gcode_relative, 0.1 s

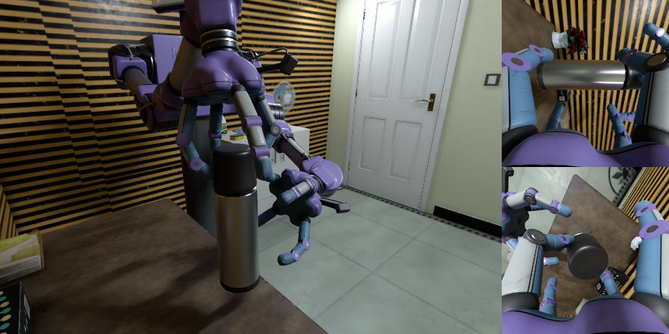R 795 -254 338, 24 -5 -97, -17 -98 1, 65, tips 0 -42 178, 116 0 177, 0 43 178, -116 0 177. L 783 -195 213, 26 -97 0, 68 18 71, 155, tips 0 88 179, 87 0 179, 0 -87 179, -87 0 179. Camera 1174 -469 485, -79 52 -33, 55 83 -2

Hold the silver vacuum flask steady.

T1 G91 G1 X-3.2 Y12.0 Z1.0 A0.0 B0.0 C0.0 S50.7
T2 G91 G1 X0.0 Y0.0 Z0.0 A0.0 B0.0 C0.0 S144.7
